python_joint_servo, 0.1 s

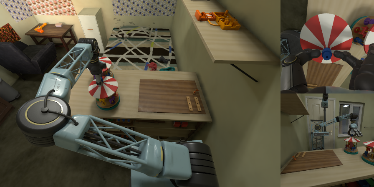R joints -80 68 -83 90 69 82 -13, 652 435 256, 2 1 -100, 99 10 2, 37, tips 0 -32 158, 30 125 157, 0 29 160, -30 125 157. Torso joints 533. Camera 15 198 897, 61 -5 -79, -8 -100 0
arm.servo_j([-1.393, 1.195, -1.444, 1.570, 1.205, 1.432, -0.233])
arm.gripper.move(0.037)
arm.move_thumb(0.000, -0.032, 0.158)
arm.move_index(0.030, 0.125, 0.157)
arm.move_middle(0.000, 0.029, 0.160)
arm.move_ring(-0.030, 0.125, 0.157)
torso.move(0.533)

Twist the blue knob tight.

arm.servo_j([-1.383, 1.161, -1.404, 1.568, 1.174, 1.404, -0.587])
arm.move_index(0.030, 0.124, 0.156)
